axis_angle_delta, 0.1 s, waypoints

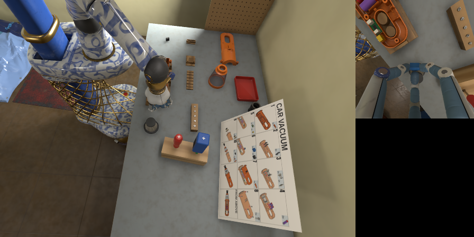R 390 -318 900, 0 10 -99, 47 -88 -9, 12, tips 0 -19 146, 16 9 146, -4 3 140. Base. Camera 433 -708 1582, 6 44 -90, 100 4 8

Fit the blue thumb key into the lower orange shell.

position: 0.9 3.4 -0.1; rotation: 0.02 -0.08 1.00 31.0; gripper: 0.0; thumb: 0.0 0.9 -0.4; index: -0.8 -1.3 -0.6; middle: 0.0 0.0 0.0
base: 0.0 0.0 0.0
